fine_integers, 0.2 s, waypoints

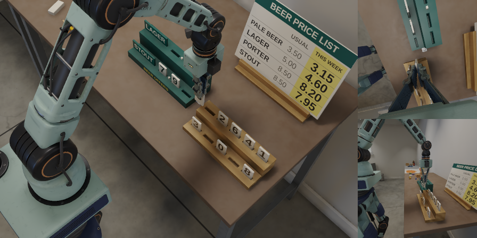R 501 -7 138, 0 0 -100, 100 -1 0, 5. Base. Camera -56 -502 1145, 37 39 -84, 74 -67 1
50137,-703,13812,22296,22124,10,494,0,0,0

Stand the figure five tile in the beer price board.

51240,4097,12912,22291,22134,97,0,-3,2,0
